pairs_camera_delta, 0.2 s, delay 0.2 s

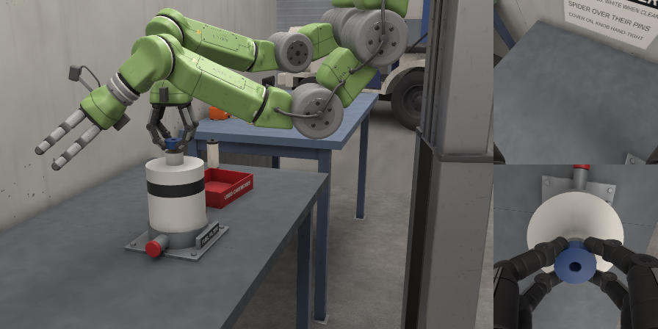R -169 -50 1165, 1 96 28, 98 5 -21, 15, tips 20 -15 145, 18 16 145, -18 16 145, -18 -18 146. L -350 -31 940, -75 65 13, -8 -28 96, 126, tips 18 101 127, 18 -101 129, -18 -101 129, -18 101 129. Base. Camera 524, -1 -96 -28

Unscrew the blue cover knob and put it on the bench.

R: position x=-1 y=-1 z=-1 rotation rx=-1.0 ry=-49.2 rz=-14.6 grip=-15 thumb thumb_x=-2 thumb_y=+15 thumb_z=-7 index index_x=+0 index_y=-26 index_z=-14 middle middle_x=+0 middle_y=-26 middle_z=-13 ring ring_x=+1 ring_y=+28 ring_z=-14 | L: position x=+0 y=+0 z=+0 thumb thumb_x=+0 thumb_y=+0 thumb_z=+0 index index_x=+0 index_y=-1 index_z=-1 middle middle_x=+0 middle_y=-1 middle_z=-1 ring ring_x=+0 ring_y=+1 ring_z=-1 | base forward=+0 left=+0 turn_left=+0.0
